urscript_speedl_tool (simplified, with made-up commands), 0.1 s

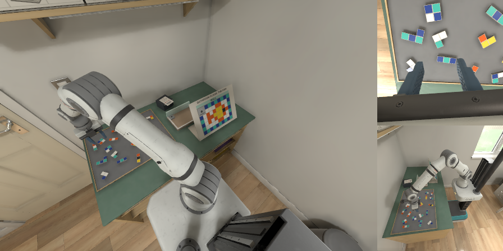R -520 619 398, 1 100 -1, 71 0 70, 51. Base. Head -36 51. Camera 827, 0 78 63, 100 0 0

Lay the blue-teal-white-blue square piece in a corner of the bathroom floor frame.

speedl(in_tool([0.144, -0.030, 0.251, 0.00, -0.02, -0.05]), a=5)
rq_move(137)
set_base([0.000, 0.000, 0.00])
set_head([0.00, 0.00])
